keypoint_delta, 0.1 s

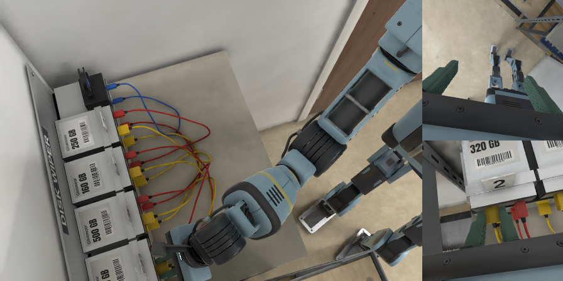R -101 909 57, -56 81 -18, -32 -1 95, 23. L 471 645 -75, 0 100 0, -66 0 75, 110. Camera 1030, 0 93 36, 100 0 0

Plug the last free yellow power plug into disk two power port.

R501501501504500491497500510 L500500500
